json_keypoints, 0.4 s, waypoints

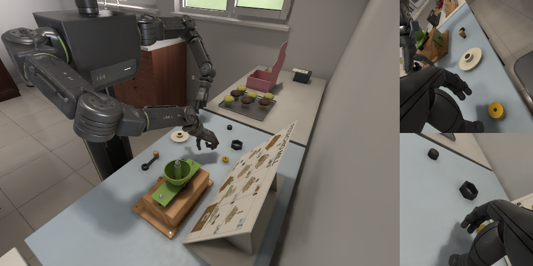R 476 118 43, -1 0 -100, 70 72 -1, 42, tips 13 12 104, 20 67 105, 5 67 105, -8 34 56, -18 33 51. L 297 322 72, 0 0 -100, -27 96 0, 42, tips 13 -12 104, 20 -67 105, 5 -67 105, -8 -34 56, -18 -33 50. Base. Camera 771 -409 591, -42 67 -62, 83 56 4
{"right": {"points": [476.9, 118.3, 163.3, 454.2, 95.7, 43.6, 497.3, 140.1, 43.1], "thumb": [12.5, 12.1, 104.2], "index": [19.8, 66.7, 105.3], "middle": [5.2, 66.6, 104.8], "ring": [-8.2, 33.7, 56.1], "little": [-17.9, 33.0, 50.6]}, "left": {"points": [296.4, 322.4, 191.7, 288.3, 352.0, 71.6, 305.0, 292.5, 71.7], "thumb": [12.8, -12.4, 104.1], "index": [19.7, -66.6, 105.4], "middle": [5.2, -66.8, 104.9], "ring": [-8.1, -33.7, 55.5], "little": [-17.8, -32.7, 50.4]}, "base": [0.0, 0.0, 0.000]}

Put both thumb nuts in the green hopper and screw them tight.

{"right": {"points": [581.6, 120.3, 190.8, 558.9, 98.8, 70.8, 602.6, 142.9, 70.7], "thumb": [12.6, 11.8, 104.2], "index": [19.8, 66.9, 105.4], "middle": [5.1, 66.7, 104.9], "little": [-17.9, 33.0, 49.6]}, "left": {"points": [296.3, 320.9, 191.6, 288.1, 350.7, 71.6, 304.7, 291.3, 71.6], "thumb": [13.0, -12.8, 104.4], "index": [19.7, -66.8, 105.4], "ring": [-8.2, -33.8, 54.8], "little": [-17.4, -33.3, 50.4]}, "base": [-0.1, -0.1, 0.000]}
